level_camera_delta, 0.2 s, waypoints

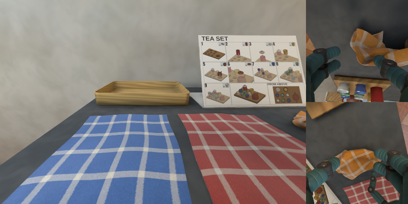R 547 -28 130, 0 100 0, -34 0 -94, 50, tips 0 -34 145, 12 33 147, -12 33 147. L 413 97 89, 46 88 -4, -1 5 100, 50, tips 0 34 145, 12 -33 146, -12 -33 147. Base. Head 0 23. Camera 974, 0 39 92, 100 0 0

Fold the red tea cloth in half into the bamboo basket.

R481507500500495500501t500500500i500500500m500500500 L486479499501501504501t500500500i500500500m500500500 B500500500 E500500
